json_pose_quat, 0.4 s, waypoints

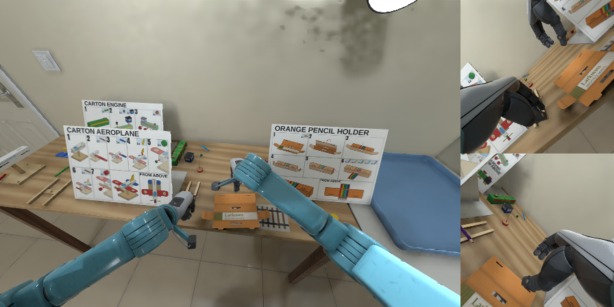R 518 3 122, 9 5 -99, 99 12 10, 50, tips 15 14 124, 21 79 125, 4 80 125. L 415 155 73, 17 0 -99, -98 7 -17, 2, tips 15 -38 125, 21 -56 125, 4 -56 125. Base. Head 3 41. Camera 161 4 569, 75 4 -66, 5 -100 0
{"right": {"position": [0.518, 0.003, 0.122], "rotation": [0.019, 0.660, 0.749, 0.049], "gripper": 0.050, "thumb": [0.015, 0.014, 0.124], "index": [0.021, 0.079, 0.125], "middle": [0.004, 0.080, 0.125]}, "left": {"position": [0.415, 0.155, 0.073], "rotation": [0.059, -0.679, 0.729, -0.058], "gripper": 0.002, "thumb": [0.015, -0.038, 0.125], "index": [0.021, -0.056, 0.125], "middle": [0.004, -0.056, 0.125]}, "base": [0.000, 0.000, 0.000], "head": [0.050, 0.720]}

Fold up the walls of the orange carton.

{"right": {"position": [0.511, -0.025, 0.099], "rotation": [0.037, 0.685, 0.726, 0.038], "thumb": [0.016, 0.014, 0.124]}, "left": {"thumb": [0.015, -0.037, 0.124], "index": [0.021, -0.055, 0.125], "middle": [0.003, -0.056, 0.125]}}
